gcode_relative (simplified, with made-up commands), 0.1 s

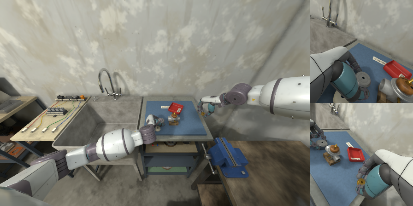R 733 -189 159, 0 1 -100, 79 61 0, 17, tips 22 40 153, 34 76 154, 9 78 154. L 697 103 42, 59 -50 -63, -64 -77 1, 34, tips 21 -21 153, 22 -94 155, 9 -55 78. Camera 163 20 655, 76 18 -62, 23 -97 0

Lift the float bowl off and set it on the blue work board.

T1 G91 G1 X0.0 Y0.0 Z0.0 A0.0 B0.0 C0.0 S1.3
T2 G91 G1 X-3.8 Y2.5 Z9.5 A0.0 B0.0 C0.0 S40.8
T2 M100 (thumb) -0.1 3.4 0.1
T2 M100 (index) 0.0 -4.2 0.0
T2 M100 (middle) 0.0 1.0 4.1
